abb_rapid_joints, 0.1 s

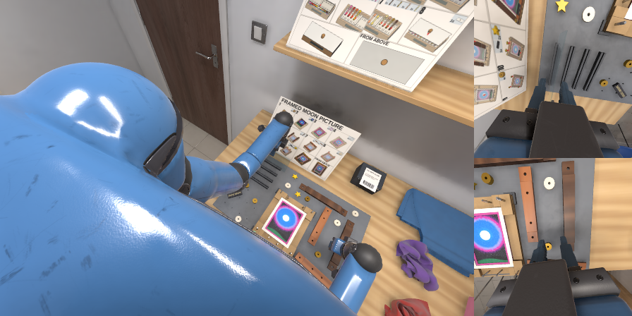R joints -3 -15 114 1 -86 -10, 397 -197 124, 24 3 -97, 22 -98 3, 30. L joints 4 25 72 0 -96 -89, 583 254 145, 0 0 -100, -99 -10 0, 30. Torso joints 802. Base. Camera 80 46 932, 38 35 -86, 68 -74 0
T_ROB_R: MoveAbsJ [-2.7,-14.6,114.0,0.9,-85.5,-10.0], vmax, fine, tool0;
T_ROB_R: g_MoveTo 29.7;
T_ROB_L: MoveAbsJ [4.3,24.6,71.5,-0.1,-95.9,-88.6], vmax, fine, tool0;
T_ROB_L: g_MoveTo 29.7;
Set_torso [801.9];
Set_base [0.0,0.0,0.0];

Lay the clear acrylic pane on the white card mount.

T_ROB_L: g_MoveTo 0.0;
Set_base [0.1,0.1,0.0];
